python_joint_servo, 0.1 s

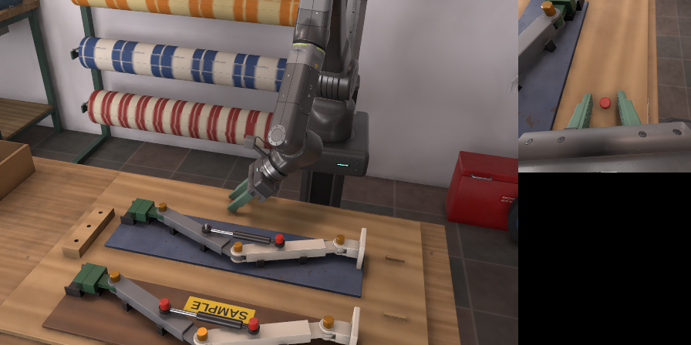R joints 10 45 98 112 -44 125, 483 -200 28, 11 -67 -73, -99 -16 0, 36. Torso joints 505. Base. Camera 1377 16 717, -82 -14 -55, -19 98 3
arm.servo_j([0.183, 0.785, 1.704, 1.951, -0.765, 2.179])
arm.gripper.move(0.036)
torso.move(0.505)
base.move(0.000, 0.000, 0.000)

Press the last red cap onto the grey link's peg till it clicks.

arm.servo_j([0.183, 0.784, 1.704, 1.953, -0.766, 2.177])
arm.gripper.move(0.000)
